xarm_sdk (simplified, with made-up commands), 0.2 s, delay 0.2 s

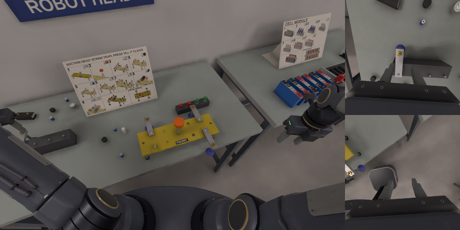R 325 -419 1069, 0 0 -100, -10 -100 0, 50. L 376 700 993, 0 -1 -100, 35 -94 1, 46. Base. Head 1 54. Camera 46 4 1594, 59 1 -81, 3 -100 0
right.set_servo_cartesian([325.2, -419.1, 1068.5, 179.9, 0.1, -5.7])
right.set_gripper_position(387)
left.set_servo_cartesian([376.1, 699.8, 993.4, 179.7, 0.2, 20.7])
left.set_gripper_position(359)
base.move(0.0, 0.0, 0.0)
head.move(1.5, 53.7)

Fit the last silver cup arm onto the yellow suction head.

right.set_servo_cartesian([325.2, -419.4, 1068.4, 179.9, 0.1, -5.7])
left.set_servo_cartesian([375.7, 711.7, 983.2, 180.0, -0.1, 20.7])
